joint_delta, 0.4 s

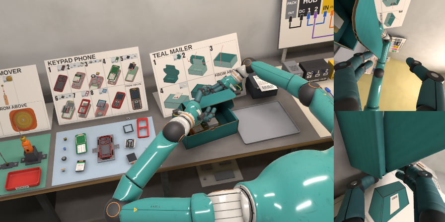R joints 98 40 -58 45 129 -71 -77, 672 -29 59, -2 82 -57, -1 57 82, 25, tips 0 -21 145, 12 21 147, -12 21 147. L joints 59 73 -13 134 -107 33 30, 494 73 257, 53 -84 -15, 27 0 96, 75, tips 0 47 146, 12 -45 147, -12 -46 146. Torso joints 383. Base. Camera -320 522 1096, 68 -23 -69, -38 -92 -6

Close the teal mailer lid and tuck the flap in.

R500500500500500500500499t500500500i500500500m500499500 L668489448447572670648501t500500500i500500500m500501500
